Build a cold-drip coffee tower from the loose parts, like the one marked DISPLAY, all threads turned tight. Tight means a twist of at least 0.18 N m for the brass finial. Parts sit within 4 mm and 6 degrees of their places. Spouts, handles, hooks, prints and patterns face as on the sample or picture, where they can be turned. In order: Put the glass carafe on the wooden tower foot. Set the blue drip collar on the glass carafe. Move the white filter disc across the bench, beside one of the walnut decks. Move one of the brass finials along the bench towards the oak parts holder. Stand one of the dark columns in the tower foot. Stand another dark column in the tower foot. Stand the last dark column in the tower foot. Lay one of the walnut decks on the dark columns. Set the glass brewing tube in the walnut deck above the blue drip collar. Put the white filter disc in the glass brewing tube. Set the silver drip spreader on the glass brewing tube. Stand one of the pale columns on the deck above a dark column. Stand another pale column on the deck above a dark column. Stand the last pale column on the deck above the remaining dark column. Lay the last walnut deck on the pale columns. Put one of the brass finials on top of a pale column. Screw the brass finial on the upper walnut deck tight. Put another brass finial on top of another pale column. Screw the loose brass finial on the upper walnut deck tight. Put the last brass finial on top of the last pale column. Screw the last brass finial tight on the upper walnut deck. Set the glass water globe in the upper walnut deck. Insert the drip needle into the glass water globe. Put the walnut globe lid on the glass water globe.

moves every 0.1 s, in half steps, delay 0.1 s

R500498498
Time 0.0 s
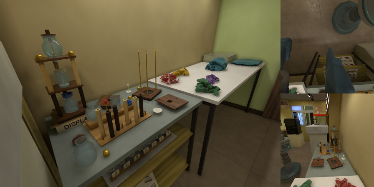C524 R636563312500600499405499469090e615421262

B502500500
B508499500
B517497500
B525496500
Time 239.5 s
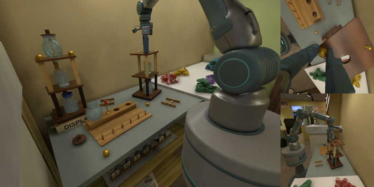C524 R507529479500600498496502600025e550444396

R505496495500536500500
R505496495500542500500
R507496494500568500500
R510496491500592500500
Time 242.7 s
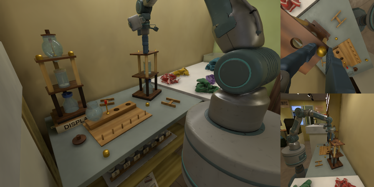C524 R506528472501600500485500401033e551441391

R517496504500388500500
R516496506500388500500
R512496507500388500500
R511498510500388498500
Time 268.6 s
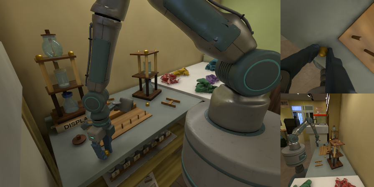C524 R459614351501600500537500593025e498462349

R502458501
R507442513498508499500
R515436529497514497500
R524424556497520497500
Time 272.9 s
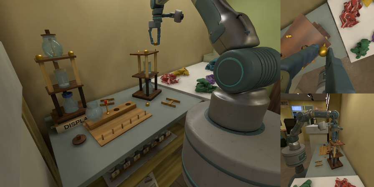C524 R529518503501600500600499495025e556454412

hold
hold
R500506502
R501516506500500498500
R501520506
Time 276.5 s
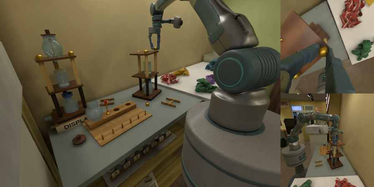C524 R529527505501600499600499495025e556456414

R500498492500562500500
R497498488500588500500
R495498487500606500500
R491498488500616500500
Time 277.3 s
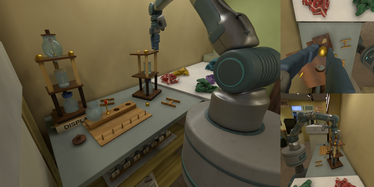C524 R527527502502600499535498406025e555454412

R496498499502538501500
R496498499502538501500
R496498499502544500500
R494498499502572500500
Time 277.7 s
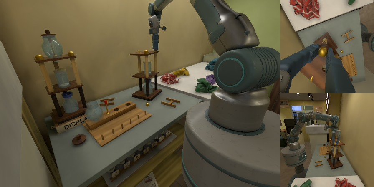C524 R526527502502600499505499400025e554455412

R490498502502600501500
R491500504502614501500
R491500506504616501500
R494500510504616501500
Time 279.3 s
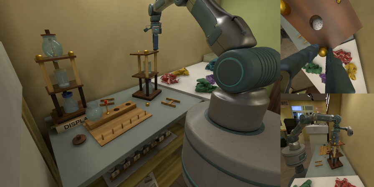C524 R526528508501600499510501599025e554460417

R512498491501612498500
R510498489500598498500
R506498490500576500510
R504498493500542500509
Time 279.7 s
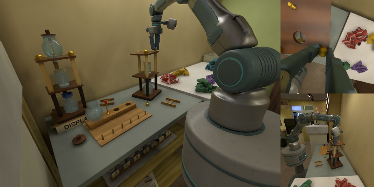C524 R528528507501600499579499561025e555458416

hold
hold
R500498498500494500500
R500498502500472500500
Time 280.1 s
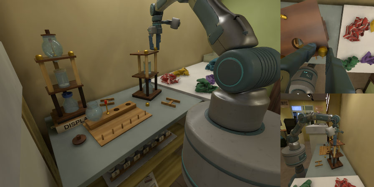C524 R529528506501600499590499545034e555458415

R502498508500444500500
R496498509500416500500
R491498506500398500500
R486498503500390500500
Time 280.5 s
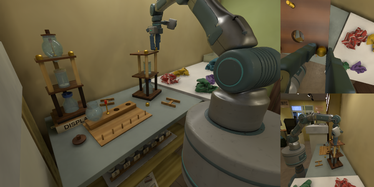C524 R529528508501600499566500575034e555459417

R486498501500388500500
R485498498500388500500
R484498494500388500500
R485498491498388500500
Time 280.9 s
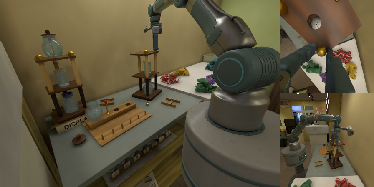C524 R526528509502600499490501599034e553461418

R487498491498388500500
R491498488499388502500
R492498483499388502500
R496498483500388502500
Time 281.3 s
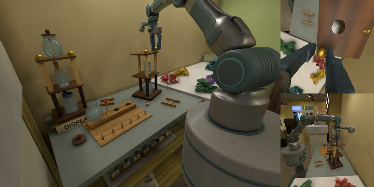C524 R523528508502600499426502567034e552461417

R498498482500388500500
R502496481498388500500
R504496483498388500500
R508498484498388500500
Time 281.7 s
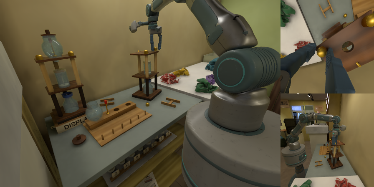C524 R522528505502600500401502490034e552457414

R511498485498388500500
R514498488498388499500
R514498490498388499500
R515498492498388499500
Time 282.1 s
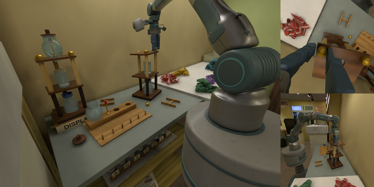C524 R524528502501600500450500414034e554454412

R517496496498388500500
R518498500498388500500
R517498502498390499500
R514498505500390498500
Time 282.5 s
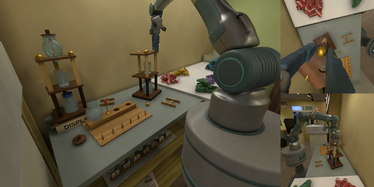C524 R527528501501600499530499405034e555453411

R510498508500388498500
R509498510500388500500
R505498513500390500500
R500498510500406498500
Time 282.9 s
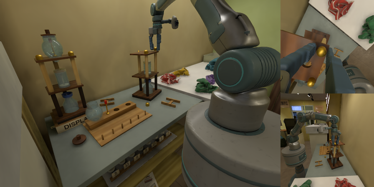C524 R530528503501600499591499458034e556455413

R495498505500428498487
R494498501500460500500
hold
R500498498502500500500
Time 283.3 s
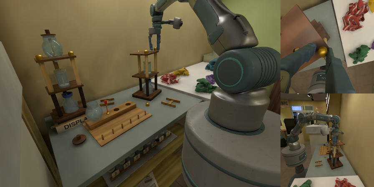C524 R529528505502600498600498509034e555457415

hold
hold
hold
hold
R501498494500528500500
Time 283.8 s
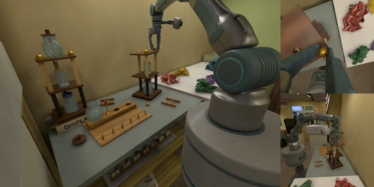C524 R529528505502600499599498511026e555457415

R500498492502558500500
R499498488502584500500
R497498486500602500500
R495498487500610500500
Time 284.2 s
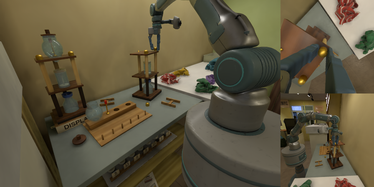C524 R529528504502600500593498464026e555456413

R491498490500612500500
R490498492500612502500
R488498495502612501500
R489498497502612501500
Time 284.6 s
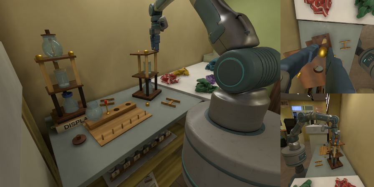C524 R528528502502600499546498411026e555455412

R489498499502612501500
R490498502502612501500
R491498504502612501500
R491498506502612501500
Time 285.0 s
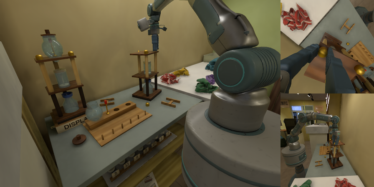C524 R525528502502600498455499411026e554456413

R494498508504612501500
R496498509504612499500
R499498511504612499500
R500498510504612499500
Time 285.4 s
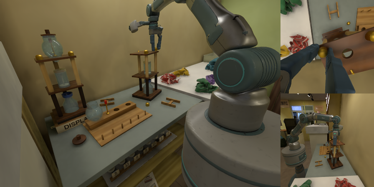C524 R523529504502600498404501473026e553458415

R505498511504612499500
R506498509504612499500
R508498508503612497500
R512498505503612497500
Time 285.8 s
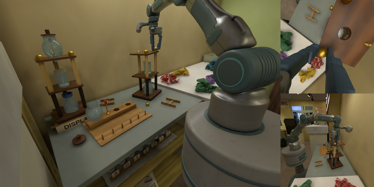C524 R523529506501600498411502545026e553460417

R514498505501612498500
R515498502501612498500
R515498501501612498500
R514498497501612498500
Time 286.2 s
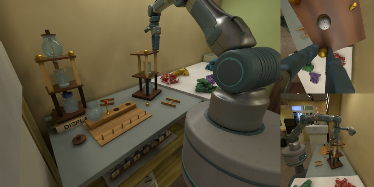C524 R525529508501600498483502599026e553461418

R515498494501612498500
R513498493501610498500
R512498491501608498500
R510498489501594498500
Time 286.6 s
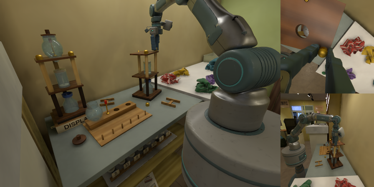C524 R528529508501600499553501585026e555459417

R506498490500572498510
R504498493500540498508
hold
hold
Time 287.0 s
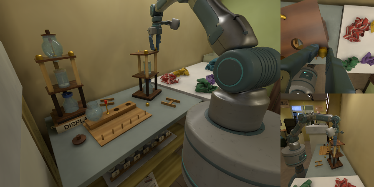C524 R529529507501600499590499544033e555458415

R500498498500494500500
R500498502500472500500
R501496506498444500500
R498498509498416500500
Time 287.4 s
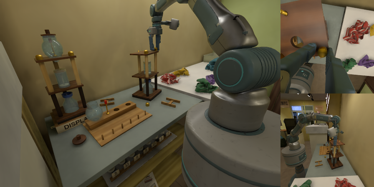C524 R529529507502600499582499557034e555458416

R492498508500396500500
R486498503500388500500
R484496500500388500500
R485496498500388502500
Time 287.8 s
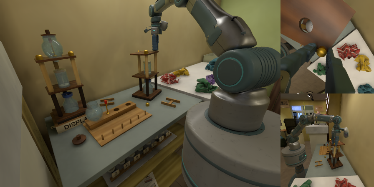C524 R527529509502600499520501598034e554461418

R486498495499388502500
R488498493498388500500
R487498489498388500500
R488498486499388502500
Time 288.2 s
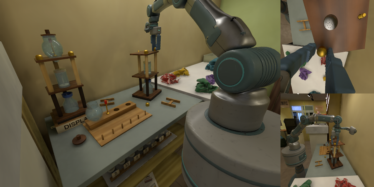C524 R524529508502600498441503581034e552462419

R492496483499388502500
R496496483499388502500
R498496482499388502500
R502498483498390500500
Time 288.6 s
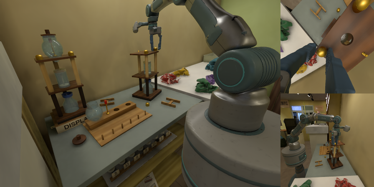C524 R522529505502600499401502510034e552459416

R504498483498390500500
R506496484498388500500
R511496485498388500500
R514496488498388500500
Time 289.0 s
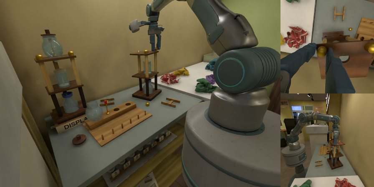C524 R523529503502600499419501442034e553456413

R516496490498388500500
R517498492498388500500
R516498496498388500500
R516498500498388499500
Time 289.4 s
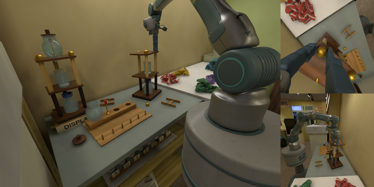C524 R526528501501600499499499400034e555454411

R517498502498388499500
R514496505500388498500
R512496507500388500500
R509496510500388500500
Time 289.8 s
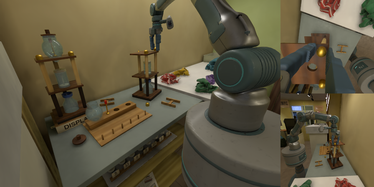C524 R529528502501600499574498433034e556454412

R507498513500392500500
R500498510500408498500
R495498505500428498488
R494498501500458500500
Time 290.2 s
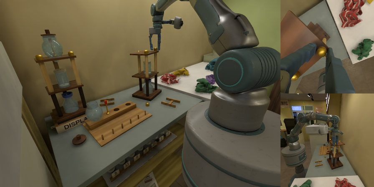C524 R530528505501600499600499493034e556456414

hold
hold
hold
hold
R501498496502528500500
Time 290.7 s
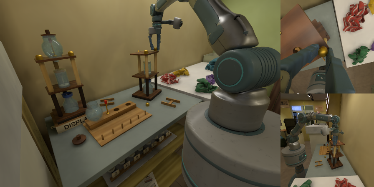C524 R529528505501600499599499512025e555457415

R500498492502560500500
R499498488502586500500
R497498486500602500500
R495498487500610500500
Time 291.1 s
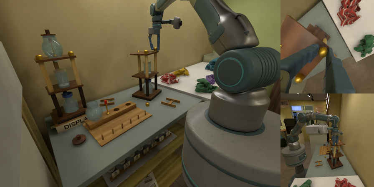C524 R529528504502600500596498474025e556455413

R493498489500612500500
R491498490500612500500
R490498492500612502500
R489498497500612502500
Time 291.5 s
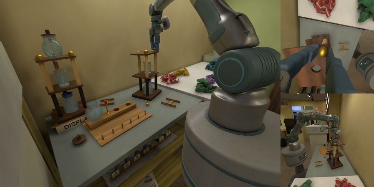C524 R528528502503600499546498411025e555455412

R489498499500612502500
R488498501500612502500
R490498502502612501500
R491498506502612501500
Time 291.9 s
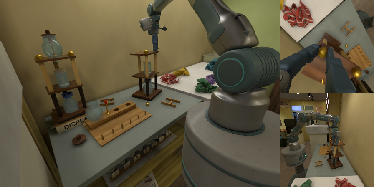C524 R525528502502600498465499406025e554456413

R494498508502612501500
R494498510502612500500
R499498511502612500500
R500498510504612499500
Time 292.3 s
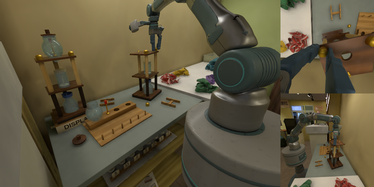C524 R523529504502600497407501464025e553458415

R503498512504612499500
R507498511504612499500
R508498508504612499500
R510498508504612499500
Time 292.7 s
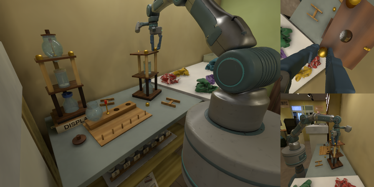C524 R523529506501600498411502545025e553460417

R514498505501612498500
R515498502501612498500
R515498501501612498500
R516498498501612498500
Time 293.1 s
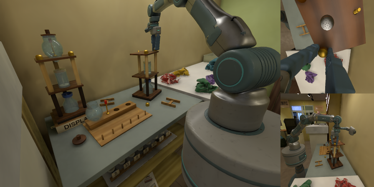C524 R525529508501600498473502596025e553461418

R515498494501612498500
R515498492501612498500
R514498488501608498500
R510498489501594498500
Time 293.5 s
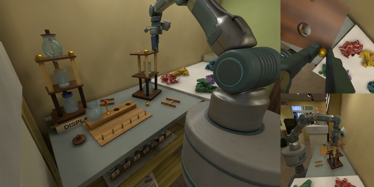C524 R527529508500600499554501584025e555459417

R508498490500572498510
R504498491500540498509
hold
hold
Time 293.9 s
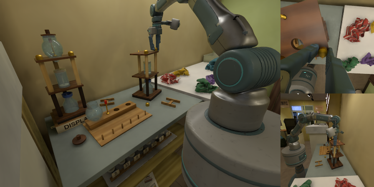C524 R529529507501600499590499544034e555458416

R500498498500494500500
R500498502500472500500
R501496506500444500500
R498498509498416500500
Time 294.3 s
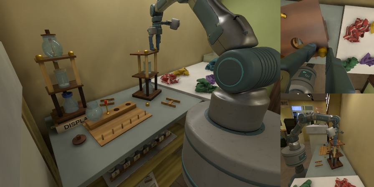C524 R529529507501600499586499551034e555458416

R492498508498398500500
R487498505500390500500
R484496502500388502500
R484496496500386502500
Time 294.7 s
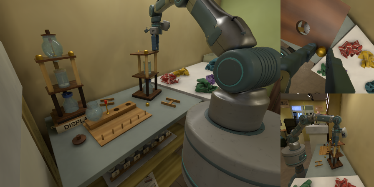C524 R527529509502600498532501595034e554461418

R486498493500386502500
R485498491500388502500
R487498491499390502500
R491498488498388500500
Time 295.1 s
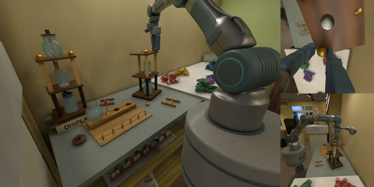C524 R524529508501600499450502587034e553461418

R492498485498388500500
R495496481499388502500
R498496482499388502500
R502496481499388502500
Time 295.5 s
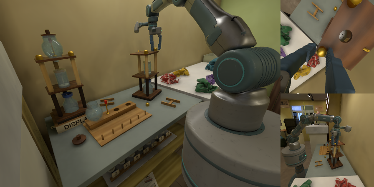C524 R522529506502600498405502532034e552460416

R504498483498388500500
R508496484498388500500
R511498485498388500500
R514498488498388500500
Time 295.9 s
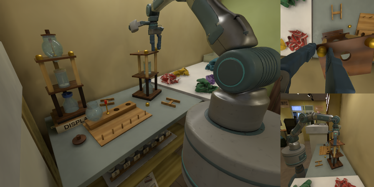C524 R523529503502600499413501451034e553456413

R514496490498388500500
R517496492498390500500
R517498496498390500500
R516498500498388500500
